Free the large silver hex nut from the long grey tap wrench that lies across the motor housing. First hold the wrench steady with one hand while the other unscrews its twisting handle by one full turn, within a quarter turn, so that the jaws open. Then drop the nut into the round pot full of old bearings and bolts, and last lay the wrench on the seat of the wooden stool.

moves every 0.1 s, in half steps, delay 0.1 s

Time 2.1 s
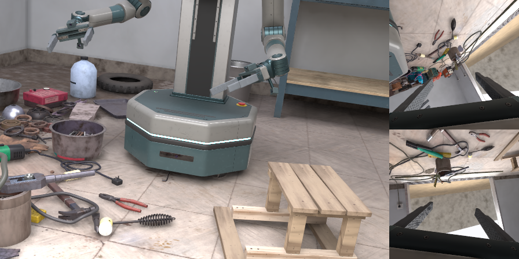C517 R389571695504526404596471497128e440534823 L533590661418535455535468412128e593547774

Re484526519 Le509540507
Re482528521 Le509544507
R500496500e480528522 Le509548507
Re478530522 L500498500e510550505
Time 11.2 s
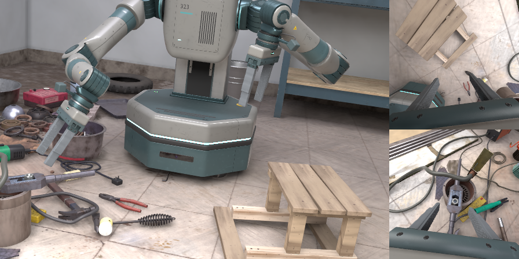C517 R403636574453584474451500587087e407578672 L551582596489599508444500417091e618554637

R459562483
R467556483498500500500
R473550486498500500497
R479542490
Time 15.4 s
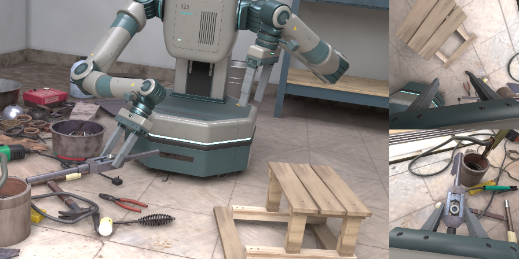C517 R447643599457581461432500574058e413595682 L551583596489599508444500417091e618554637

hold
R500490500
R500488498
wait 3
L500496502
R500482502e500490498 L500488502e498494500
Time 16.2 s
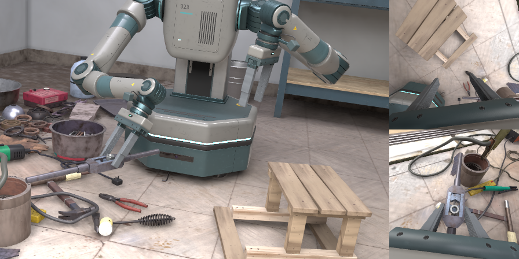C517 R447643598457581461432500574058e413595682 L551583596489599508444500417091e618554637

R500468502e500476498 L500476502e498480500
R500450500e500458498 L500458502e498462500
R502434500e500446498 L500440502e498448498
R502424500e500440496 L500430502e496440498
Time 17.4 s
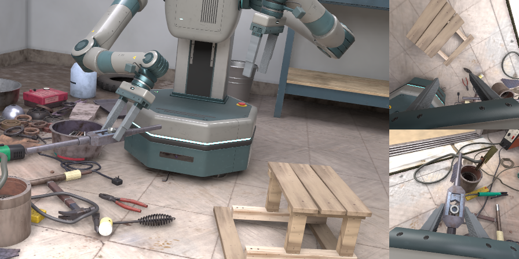C517 R447620598457581461432500574058e413573681 L551559596489599508444500417091e618532637

R502456502e502456502 L500462502e500460502
hold
hold
hold
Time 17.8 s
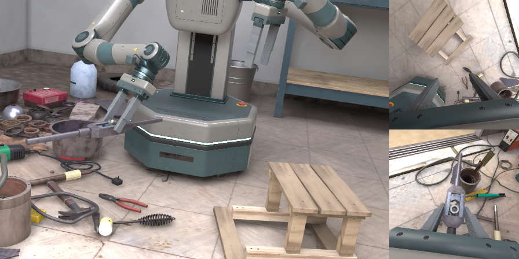C517 R447614599457581461432500573058e413566682 L551554596489599508444500417091e619525637

hold
hold
R506484502496494502500 L486498505500500502500e496492496
R514478503498486502500 L473500506502502504500e496482494
R524472504498476502500 L461502507e493474489
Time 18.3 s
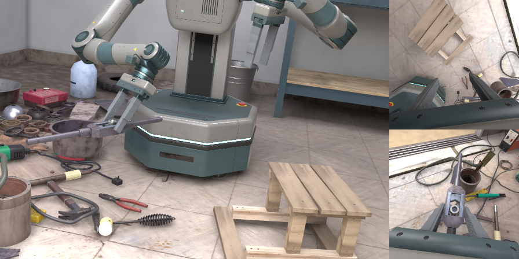C517 R448614599458581460431500573058e413566682 L550554596488599508444500417091e619525637

R532466505498468504500 L459502505504502504500e493472489
R540462507498462502500 L457504507504502506500e491468487
R546458508498456502500 L455504504504504506500e493470489
R545456510500454502500 L455504506504504506500e491470489
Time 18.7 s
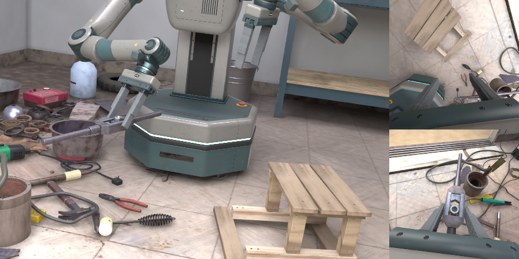C517 R453610599466581453419500559058e410564682 L544555597486598510443501418091e618520636

R550456508500452502500 L455504506504502506500e485472487
R549456510500452502500 L457504507504502506500e483484489
R549454510498452502500 L457504507504502506500e477496488
R549454510498452502500 L457504507504502506500e477504490
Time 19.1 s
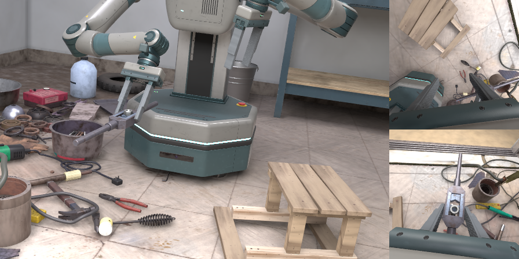C517 R460605600479582446406499534058e404561683 L537556597483598513441501419091e616516634

R547454512498452502500 L457504507504502506500e473510490
R549454510498452502500 L457504507
R549454512498452502500 L457504507504504504500
R549456512498452502500 L457504507502504504500
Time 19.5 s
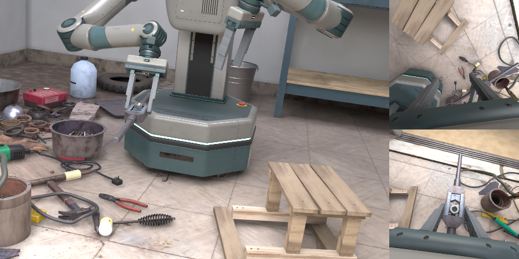C517 R468599602495582443400499507058e400556682 L530558598480597515441500420091e612516632

R549454512498452500500 L455504506504504506500
R551454514498452500500 L457504507
R549454514498452500500 L457504507504502506500
R549454516498452500500 L455504506504502506500
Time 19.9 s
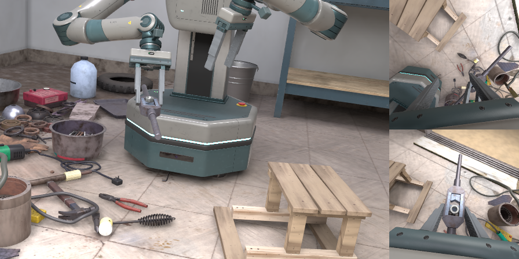C517 R476593604511582444402499479058e396551681 L523559599478596517439500421091e608518631

R549454516498452500500 L457506507504504506500
R549452516498452500500 L457506507
R547454516498452500500e487460485 L457506507504504504500
R547454516498452500500e489460485 L455506506504502504500
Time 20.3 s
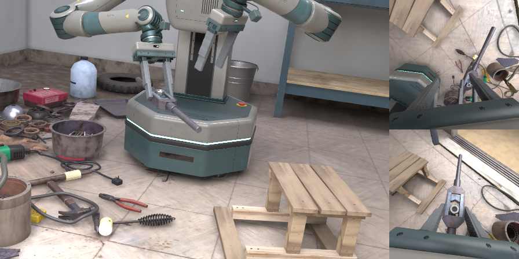C517 R484588606525583450412499453058e394546679 L517560599476595520438500422091e603520629

R545456516498454500500e493462483 L453508508504502506497
R541458515498460500500e497468484 L453516508504502506500
R535462513496466498500e499476488 L451526512502502506500
R527470510496474498500e497480492 L453542514502502504500
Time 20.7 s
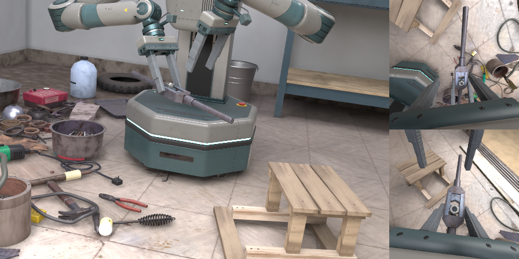C517 R492582608537583459427499432058e393539676 L509562600473594522436500423088e598521628

R519474508496480498500 L458558519502502504496
R511482507498488500500 L464570521
R506486504 L472574522
R502488502498498498500 L478566518
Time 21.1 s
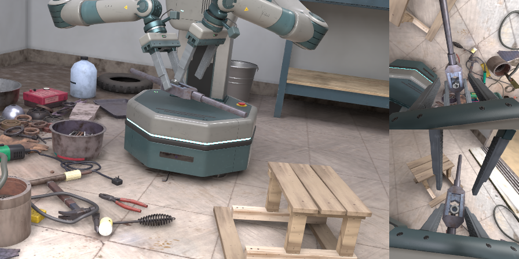C517 R495580609542583463435498424058e393536674 L503572603472593524436500423084e593527629

R500488502498500496500 L483552517
L489532511498500500500
R500490502498500496500 L493514507498500500497
hold
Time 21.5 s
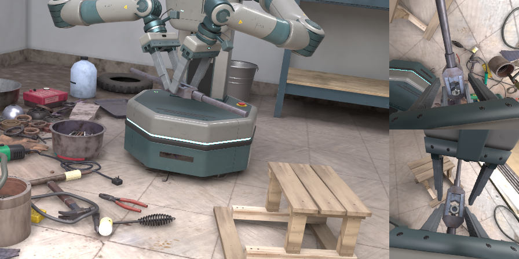C517 R495580609542583463435499424058e393536674 L500580605472593524436500423084e592532630

L500500502500500500460
L500498500500500500460
L500498500500500500460
L500498500500500500490
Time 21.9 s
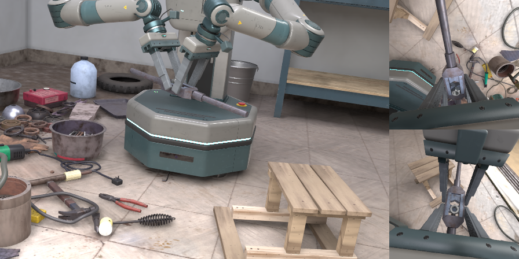C517 R495580609543583463435499424058e393536675 L500580605472593523436500424058e592533630

L500498500500500500490
L500498500500500500490
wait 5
L500496502498498500510
L500496502498498500508
hold
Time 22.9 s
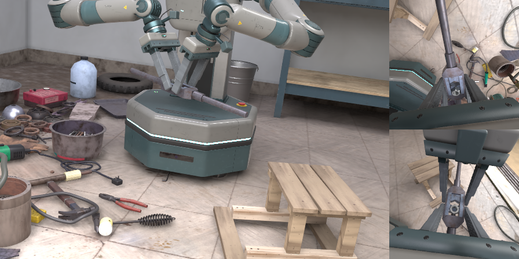C517 R495580609543582463435499424058e393536675 L500581605471593524435500424067e592533630

L500498502500500500500
hold
L500502502
L498504504
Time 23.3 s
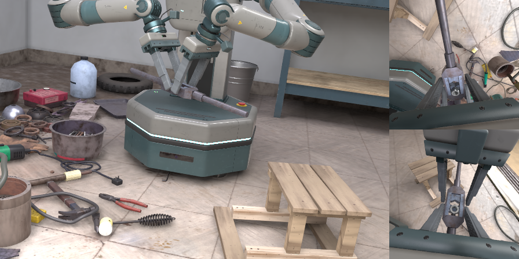C517 R495580609543583463436499424058e393536675 L500580605471593523436499423066e592533630

L496506506
L496506506
hold
hold
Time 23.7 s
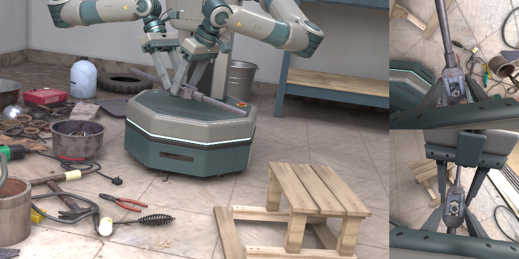C517 R495580609543583463436499424058e393536675 L499582606471593523436500423066e592534630

hold
L500498502500500500460
L500498502500500500460
L500498500500500500460
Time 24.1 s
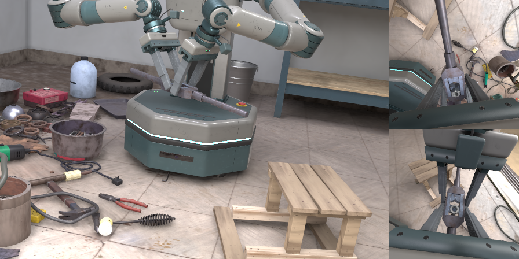C517 R495580609543583463435499424058e393536675 L499582606471593523436500423057e592534631

L500498500500500500490
R500490502 L500498500500500500490
L500498500498500500490
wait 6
R500496502500500498518
hold
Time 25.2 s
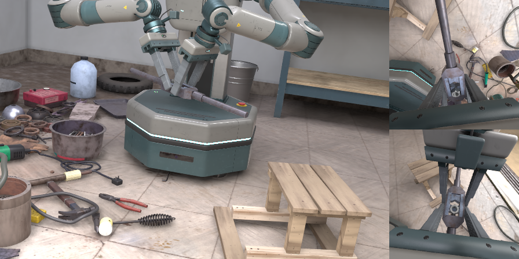C517 R495580609543582463435499424058e393536675 L499582606471593523436499423058e592534631

L500496502
hold
R498502504 L500484500502500502500
R489500511494500496500
